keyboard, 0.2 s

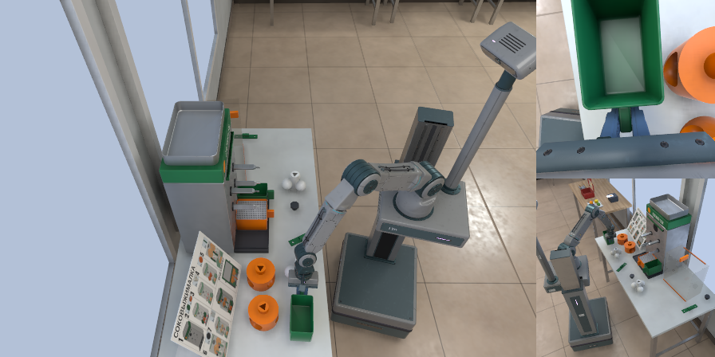R 116 1451 645, -2 96 -26, -100 0 6, 14. Base. Camera 1547, -1 76 65, 100 1 0

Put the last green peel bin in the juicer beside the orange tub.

> a1 r24 w19 k1 e7 x14
